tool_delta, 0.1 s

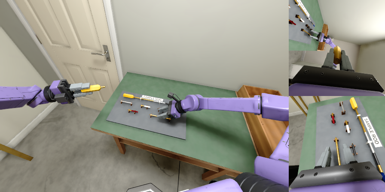R 97 576 395, -68 71 19, 26 0 97, 39. L -241 342 361, 98 0 21, -1 -100 5, 23. Base. Head -12 47. Camera 638, 0 73 68, 100 0 0

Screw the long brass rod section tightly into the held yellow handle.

R497500503501500501485 L500500501500500500478 B500500500
